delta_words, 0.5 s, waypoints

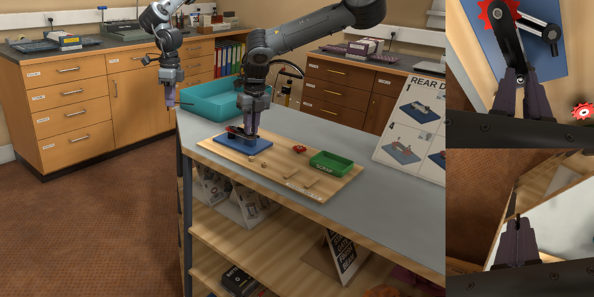R -162 417 1143, -1 100 0, 17 1 99, 4. L 111 467 1053, 0 100 0, 93 0 37, 16. Base. Camera 1409, 2 46 89, 100 -4 0

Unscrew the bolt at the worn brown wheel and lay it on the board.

R right 0 close 4 L away 1 tipaway 0 close 8 B500500500
